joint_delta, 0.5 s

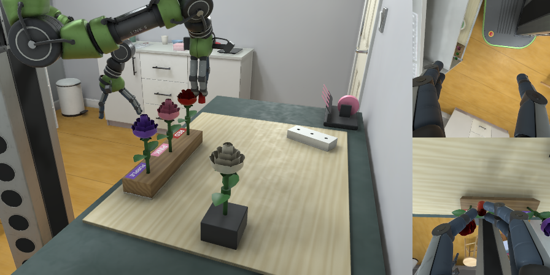R joints -9 -1 111 36 -92 120, 460 -92 1056, 0 0 -100, -23 -97 0, 11, tips 0 -15 146, 12 12 146, -12 12 147. L joints -1 -39 108 0 -100 1, 141 221 868, 15 0 -99, -99 0 -15, 126, tips 0 75 145, 12 -74 147, -12 -74 147. Torso joints 831. Base. Camera 481 -948 1308, -1 91 -42, 100 1 0

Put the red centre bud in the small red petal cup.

R383473588469495605489t500504499i500498499m500497499 L500500500500500500500 B500500500
